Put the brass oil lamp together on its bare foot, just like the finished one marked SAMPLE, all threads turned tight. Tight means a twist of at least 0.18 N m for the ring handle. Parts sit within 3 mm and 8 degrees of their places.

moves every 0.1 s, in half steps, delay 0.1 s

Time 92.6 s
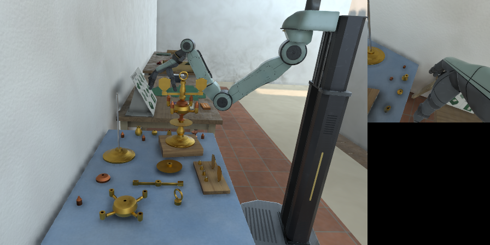C520 R474584609500600500401500515115t519487648i527625649m505626650r484626645e557594597

hold
Rm500498500
Ri497500500m500477498r500488501
Ri495500500m501448482r500451492
Ri493500499m502435455r502430465
Rm502453450r503440438
Rm502480464r504472445
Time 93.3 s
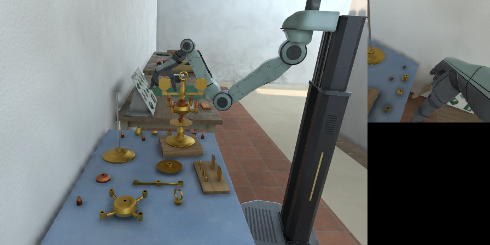C520 R474584609500600500401500515083t519487647i521622650m507557609r485554611e557594597

hold
Rm500498492r500500491
Ri500501500m500500494r500500497
R494512499496502501500t500503501i500497500m500500496
R483530497492504502500t500507501i500494500
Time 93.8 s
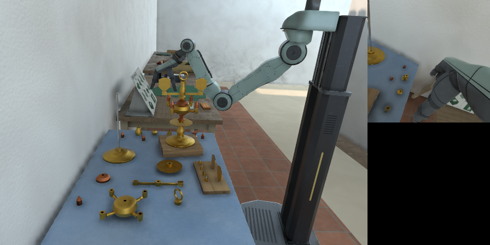C520 R473585609500600499401500515080t520487648i520620650m508553590r487549580e557594597

R468554494484508503500t500510501i500491500
R456576493479512506500t500511500i500490500
R449590492475514509500t500510500i500490500
R447594490474516511500t500510500i500489500
R447594490474516511500t500511500i500489500
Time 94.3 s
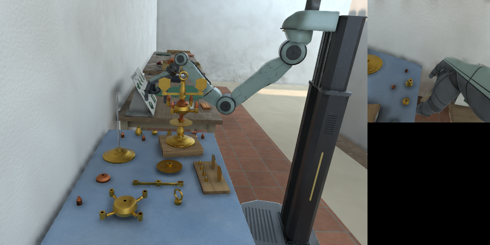C520 R461606606494598480403499526056t520503649i520604650m508553590r487548580e563600597

R449594490474516511500t500511500i500495500
R451590489476516513500t500510500i500495500
R453586491478516513500t500503500i500495500m500500499
R462570493482512512500t500510500i501485499m500500496r500500497
R473550495488510511500t500501500i499500500m500499500r499500500
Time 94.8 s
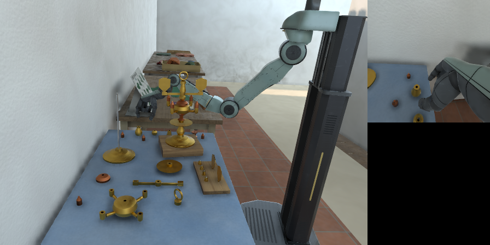C520 R448629602482590461408498538037t520516649i520592650m508553589r487549579e567604596

R485528497493506507500i499504500m500500501r500500501
R495510497t500497500
R498502500500502502500
hold
R500500500t500502500
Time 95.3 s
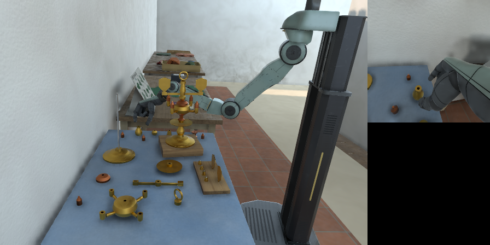C520 R445632602478588458409497541039t520516649i519596650m508553590r487549580e568605596

R497506495t500505500i500496500
R493520485t500506500i500495500
R489534478t500505500i500495500
R489544474t500504500i500495500
R491544477t500504500i500495500
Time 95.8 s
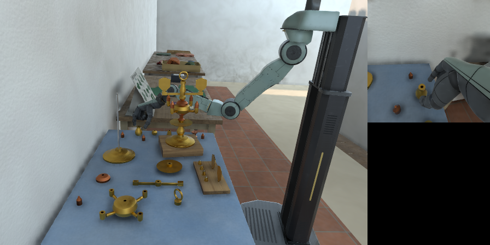C520 R443639598478588458409497541030t520523649i519590650m508553590r487549580e568605594

R493536483t500504500i500495500
R496526491t500504500i500495500
R499518496t500504500i500495500
R500510498t500499500i501495500
Ri501495500
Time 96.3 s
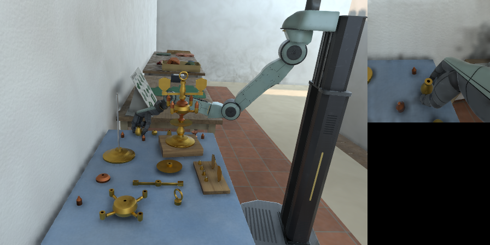C520 R442646595478588459409497541023t520526649i520584650m508553589r487549580e568605593

Rt500505499i500496499
Rt501514497i501490497m500500497r500500497
Rt501517497i501488497m500500496r500500496
Rt501512498i501491498
Ri501490498m500500496r500500496
R500492500m500500496
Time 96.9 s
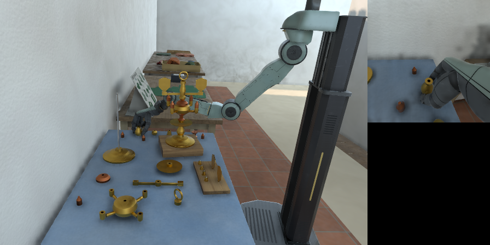C520 R442646595478588459409497541021t520527649i520582650m508553585r487549575e568605592

R502478500t501512498m500500496r500500497
R516454497t501514497i502488497m500500496r500501497
R539432492t501515497i502486497m500500496r500501497
R555418489t501517496i502484496r500501497
R561412488t502519496i503482496m500500497r500501497
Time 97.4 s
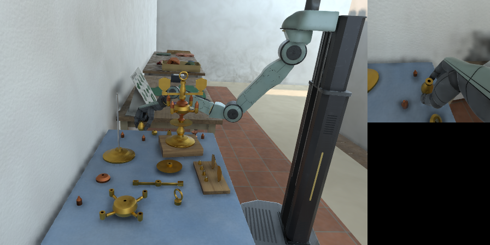C520 R450633593477588459409496542021t519528649i520583650m508553579r487550570e573609591

R561412488i503482495m500501497
R563414487t503520495i503481495r499501498
R562412485r499501499
R562412485
R561412488
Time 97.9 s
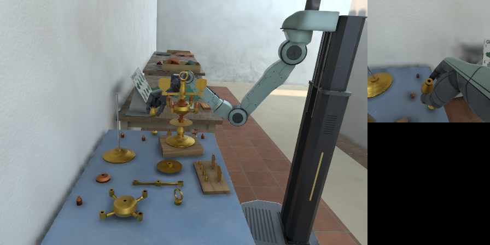C520 R467610590477588459409496542021t520528649i520582650m508554576r486551568e578612590

R559416488
R551428490
R537446492
R522466496
hold
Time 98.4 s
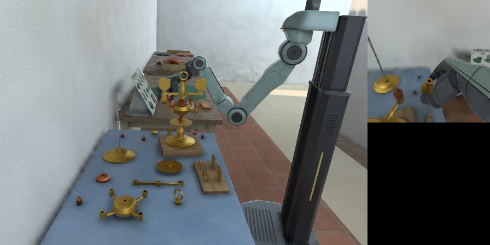C520 R479593587477588459409496542021t520528649i520582650m508554576r486551568e576611591

hold
R500498500
B500500498
B501500494
B502500489
